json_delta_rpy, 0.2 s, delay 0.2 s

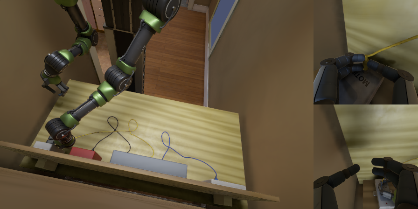R 341 -282 147, 24 1 -97, -1 100 0, 24, tips 0 -21 130, 12 20 130, -12 20 131. L 599 -201 56, 13 -64 -76, 2 77 -64, 4, tips 0 11 128, 12 -10 130, -12 -11 131. Base. Camera 748 284 955, -50 0 -87, -18 98 10

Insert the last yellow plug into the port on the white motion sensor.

{"left": {"position": {"x": -7.8, "y": 0.2, "z": 0.5}, "grip": 0.00, "thumb": {"thumb_x": 0.0, "thumb_y": 3.4, "thumb_z": 1.5}, "index": {"index_x": 0.0, "index_y": -3.5, "index_z": 0.4}, "middle": {"middle_x": 0.0, "middle_y": -3.8, "middle_z": 0.9}}}
